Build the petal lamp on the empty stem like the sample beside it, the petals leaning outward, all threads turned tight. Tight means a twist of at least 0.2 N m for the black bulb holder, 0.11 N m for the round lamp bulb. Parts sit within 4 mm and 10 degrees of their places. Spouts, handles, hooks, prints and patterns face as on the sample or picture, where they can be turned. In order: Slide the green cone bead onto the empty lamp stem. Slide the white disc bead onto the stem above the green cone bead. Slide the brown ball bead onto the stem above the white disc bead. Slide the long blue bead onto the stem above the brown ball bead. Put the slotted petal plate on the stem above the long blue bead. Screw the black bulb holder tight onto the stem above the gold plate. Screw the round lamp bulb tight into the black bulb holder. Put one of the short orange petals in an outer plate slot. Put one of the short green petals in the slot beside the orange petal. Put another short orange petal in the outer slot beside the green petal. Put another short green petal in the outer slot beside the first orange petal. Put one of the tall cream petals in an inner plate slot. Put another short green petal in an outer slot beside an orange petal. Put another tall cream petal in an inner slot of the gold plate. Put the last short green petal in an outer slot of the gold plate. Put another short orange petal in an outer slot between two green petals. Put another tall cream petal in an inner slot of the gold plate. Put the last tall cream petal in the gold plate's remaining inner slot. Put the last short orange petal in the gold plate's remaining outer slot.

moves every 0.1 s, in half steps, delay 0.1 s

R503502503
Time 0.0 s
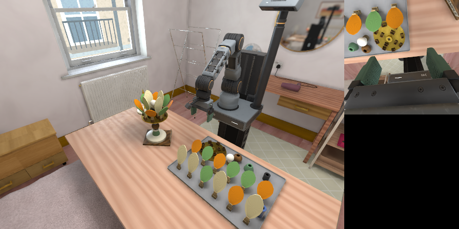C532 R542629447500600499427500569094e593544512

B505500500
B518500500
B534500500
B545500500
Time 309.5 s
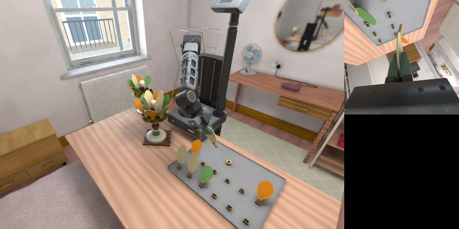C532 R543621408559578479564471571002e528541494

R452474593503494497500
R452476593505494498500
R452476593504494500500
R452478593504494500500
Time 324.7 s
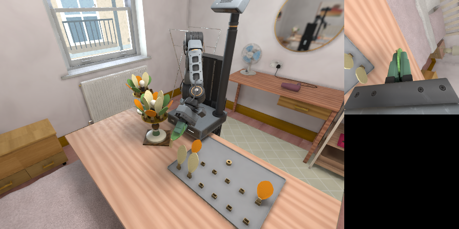C532 R504612397453561436434428479002e532539503

R427470575503506499500
R429472576503506499500
R428476578504508500500
R428478578505506498500
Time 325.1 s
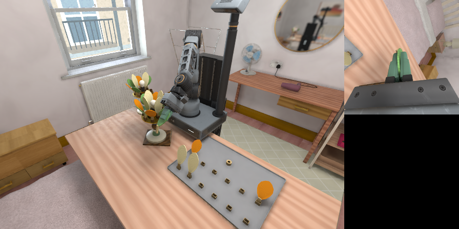C532 R488606414451563440433429480002e535540518

R429480580505506498500
R431482583507506498500
R431484583507506498500
R432484584505506498500
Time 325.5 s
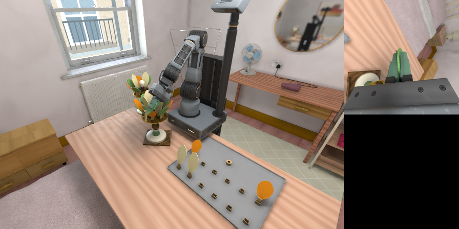C532 R472602432450566444431431481002e543542526

R434486586505506498500
R435488589507506498500
R437490589508506496500
R440492593506508496500
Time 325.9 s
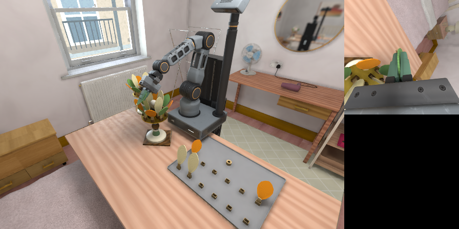C532 R458599451449569449428433481002e552543523

R443494596506508496500
R448498598506510496500
R452500600506512496500
R460502602506512496500
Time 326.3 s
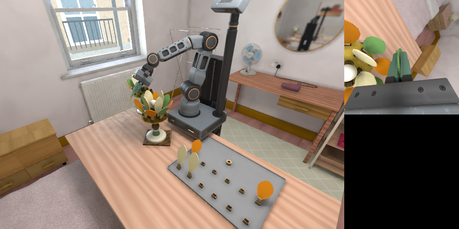C532 R447598472447572455425435484002e554542515

R467506605506514496500
R475510606504516495500
R483514609505516493500
R493520609505518493500
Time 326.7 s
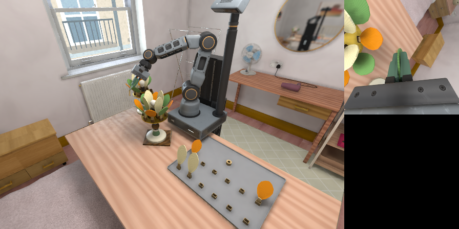C532 R442599496445575463422438491002e551542508

R504526608505520493500
R518530605503520493500
R528532602502522494500
R536536599502522494500
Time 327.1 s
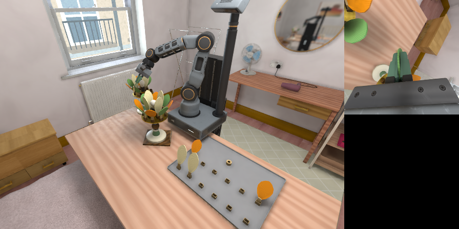C532 R445605519443577473419441502002e549541503

R541538596503522493500
R543538597501524492500
R543540597500524494500
R543540595500522494500
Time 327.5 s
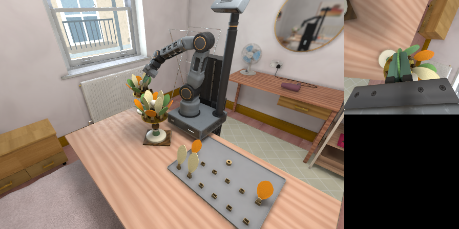C532 R454612540442579483419444515002e544541500

R543538591500520494500
R535534577500518494500
R527530559502514494500
R515528533501508496500
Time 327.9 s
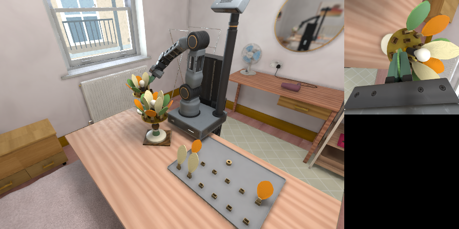C532 R461619557442581491420446526002e537540503

R506526513
R501516503501502498500
hold
hold
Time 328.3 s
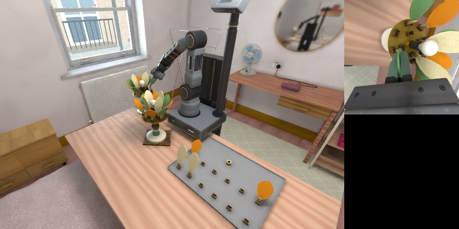C532 R462623559443582492420447527002e535539505

hold
R498508499
R499516497
R501518498
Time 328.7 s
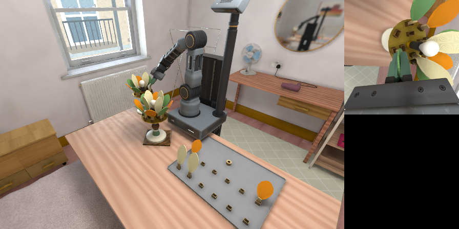C532 R462625559443582492420447527002e535539505

R500518500
R500518500
R500518500
R501516498
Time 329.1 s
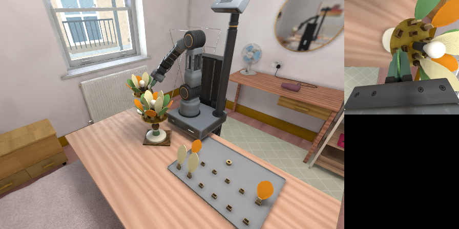C532 R462628559443582492420447527002e533539507

R500516500
hold
hold
hold
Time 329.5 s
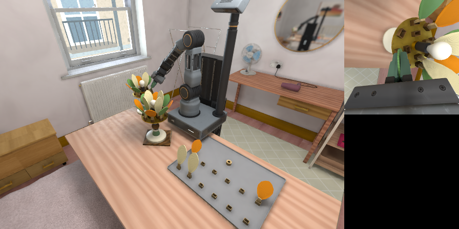C532 R462630559443582492420447527002e532539509

R498500499500500500520
hold
hold
hold
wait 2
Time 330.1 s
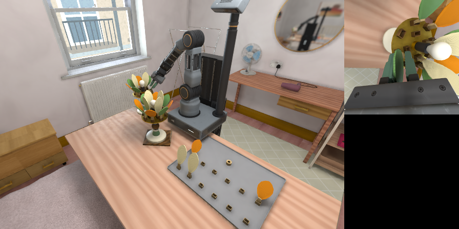C532 R462631559443582492420447527022e532539509

hold
hold
R506492500
R516478502
R528460504
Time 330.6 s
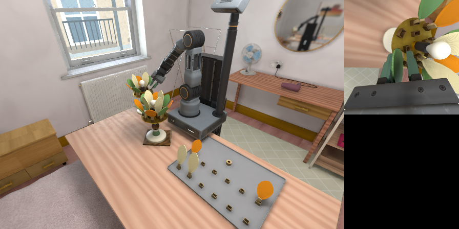C532 R464628559443582492420447527022e534539507

R538444506
R535444503
R524456494499500497500
R503468480498498493500
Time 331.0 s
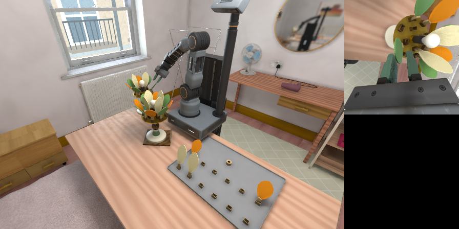C532 R471617559444582492419447527022e539540497

R486476463497498486500
R470476442494498481500
R460470425493498474500
R455466415490498471500
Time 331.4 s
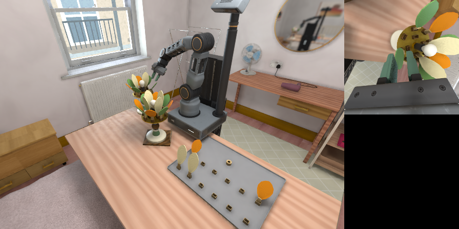C532 R465611547456589488412460528022e545541496

R452466412490498471500
R455466408492496471500
R463466405493496472500
R475470401496494477500
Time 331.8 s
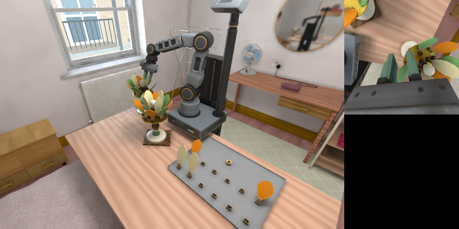C532 R456604527477596483406482528022e545540504

R488474395498492482500
R506478393500490489500
R524482396504488495500
R539488401508486501500
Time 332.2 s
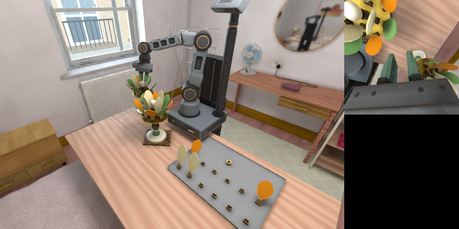C532 R457599504487598483403490521022e548541509

R550494408512484507500
R558500413513484511500
R568502416514482514500
R570506422515482516500
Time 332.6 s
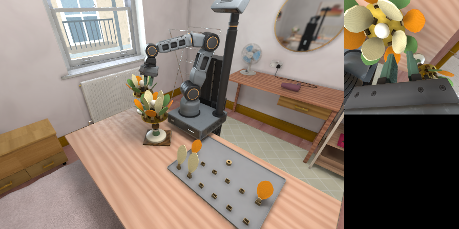C532 R469598485481598492402481508022e558544519

R573510425515482518500
R576516428515482518500
R579522431515480518500
R578528435513480518500
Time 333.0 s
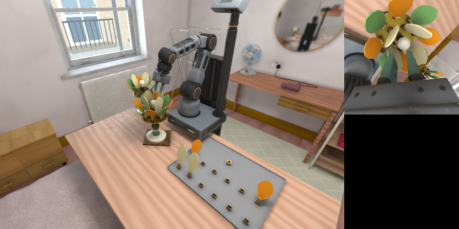C532 R486601469467594500406467492022e552547537

R579534438511480517500
R579544442509480516500
R580552447508478514500
R578558452506478513500
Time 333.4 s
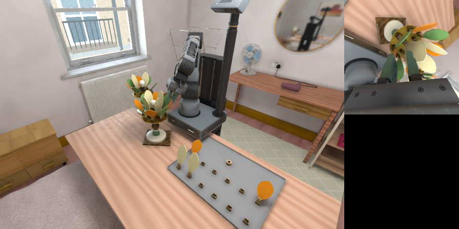C532 R503610456455589501413457476022e535545538

R577564459505480515500
R575570464504480512500
R573576470501480509500
R571580475499480508500
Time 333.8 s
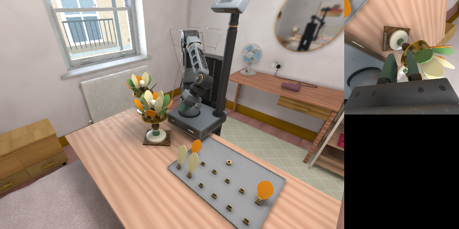C532 R519624448446584496423449463022e529540522

R568584478499478508500
R567586480499478508500
R567584480499480508500
R566584482499482508500
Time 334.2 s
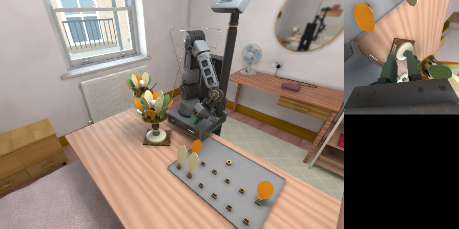C532 R534642443441580486433442453022e536540501

R566582482497482507500
R555574484498482506500
R535560487500486504500
R512546492
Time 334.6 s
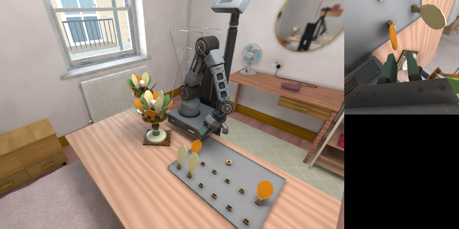C532 R546657440439576478443438446022e551546484

R494534493500498500500
R489520496
R493508497
hold
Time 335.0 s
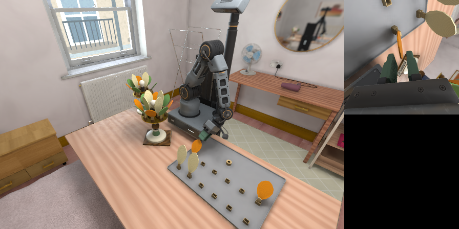C532 R545662438439576477443438446022e553548480

R500500500
hold
R496504500
R490514498
R481526493
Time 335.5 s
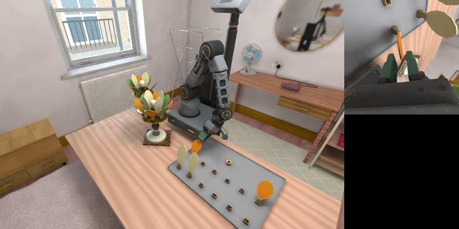C532 R544664438439576477443438446022e554549479

R476534491
R473536492
R473534492
R478528492498498499494
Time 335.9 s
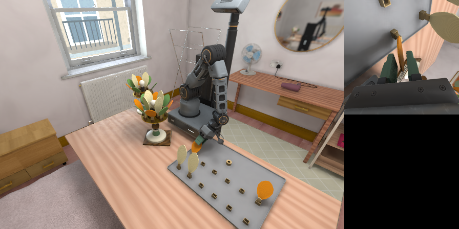C532 R538671436439576477443438446022e555553471

R483520494
R490512498
hold
R500500500500502500494
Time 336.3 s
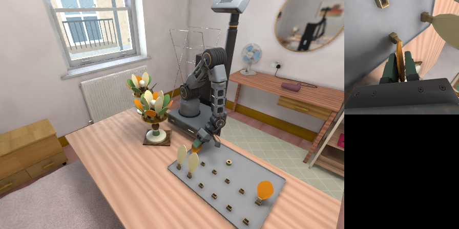C532 R535674435439576476443438446016e555555468

hold
R500500500500500500497
hold
R500500500500500500497
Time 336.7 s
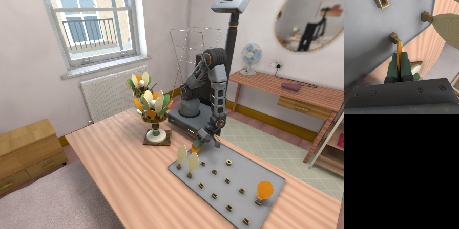C532 R535674435439576476443438446004e555555468

hold
hold
R500492500
R500482500
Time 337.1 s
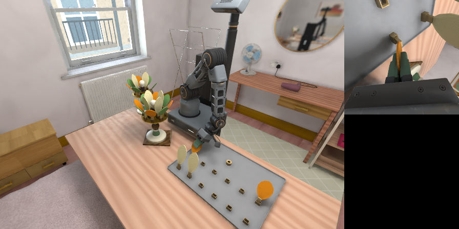C532 R536674435439576477443438446002e554555468

R500468500500500500504
R499458502
R497448507503504499500
R493440512503510497500
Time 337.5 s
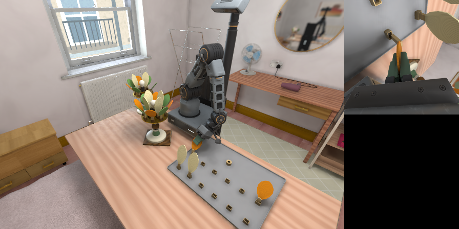C532 R535665436439576478442439446002e550549476

R484426520506520496500
R477412528508526495500
R475406531508530495500
R475402533509532493500
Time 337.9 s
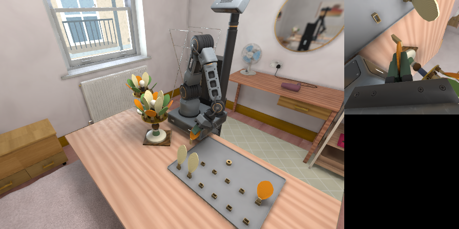C532 R531647441440580492431444455002e539541494

R474402531509532493500
R473402533511532493500
R473402533510532495500
R472402534510534495500
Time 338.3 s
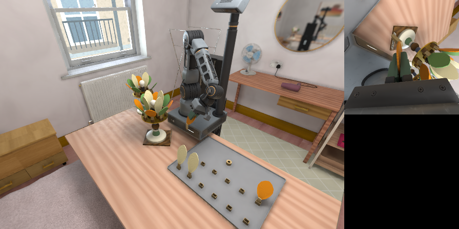C532 R526625448446583511419451469002e531539512

R469406542510536495500
R465410549510536495500
R458418555510536497500
R453426562511536500500
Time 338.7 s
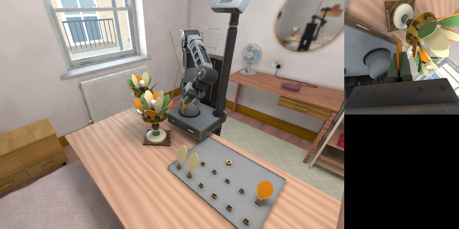C532 R518606459455584530411457488002e530541525

R448436570510536502500
R443448577510536502500
R439460582507536503500
R437472583507534505500
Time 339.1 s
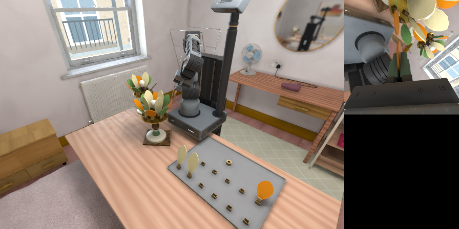C532 R506594475466582545410457509002e536544536

R436484585508530507500
R438494586508528507500
R437504588507528509500
R435510587507526509500
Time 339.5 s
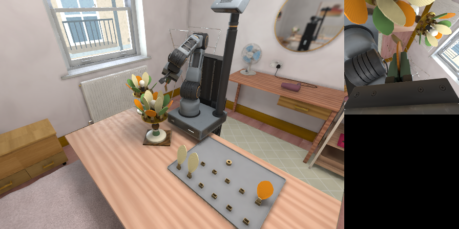C532 R493593494474579556416453527002e550547538

R435512587507526509500
R436514585505526508500
R436518585505526510500
R438522586505526510500
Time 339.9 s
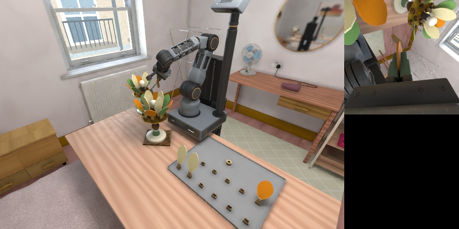C532 R479596513481576562425448541002e559546526

R439526584503526510500
R439530582501526509500
R439536582496528509500
R441544578495530509500
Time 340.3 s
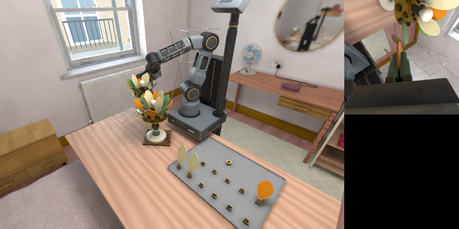C532 R466603531490576565438444556002e551542513

R444556571492530510500
R448566564489530511500
R459562553488528510500
R467554541490522509500
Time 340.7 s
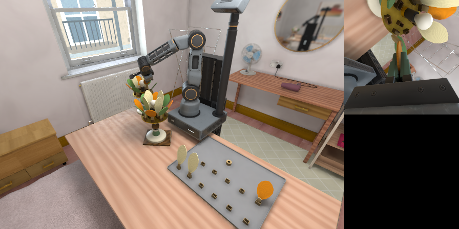C532 R456615545499580560456446572002e533539509

R480542525493512506500
R489532511
R497518503499502502500
hold
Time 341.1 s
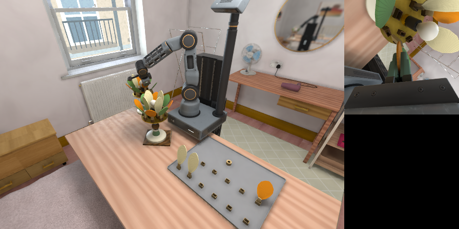C532 R453622548500582557462447576002e526539510

hold
hold
R499510497
R497518497500498500500
R499520497
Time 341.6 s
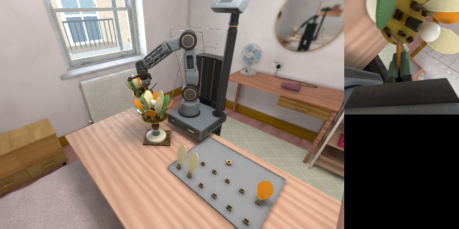C532 R453624548500582557462447576002e525540510

R501520498
R500520500
R498518499
R500516500
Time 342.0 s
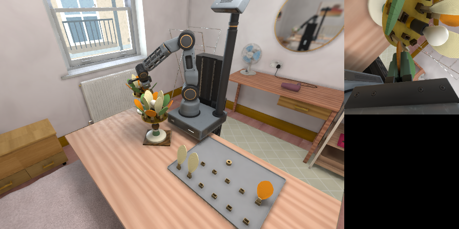C532 R452628547500582557462447576002e522540510

R500516500
R500510500
hold
hold
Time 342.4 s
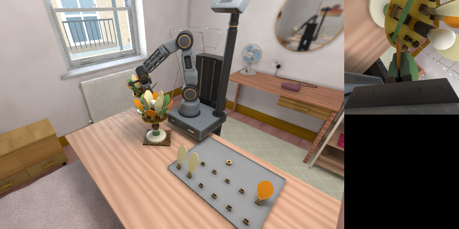C532 R453631547500582557462447576002e521540511

R500502500500500500520
hold
hold
hold
hold
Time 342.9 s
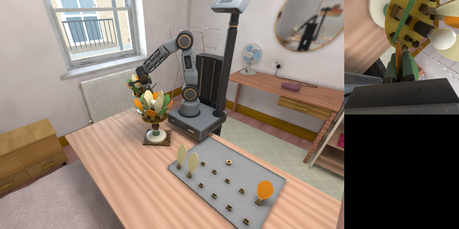C532 R453631547500582557462447576017e521540511

hold
R500492496
R499478485
R500460472
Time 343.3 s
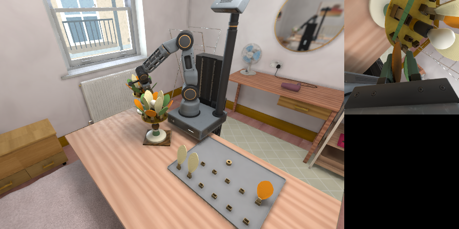C532 R452629546500582557462447576022e522540510

R500442460
R505438453500496500500
R510444450498490499500
R520450446497482497500
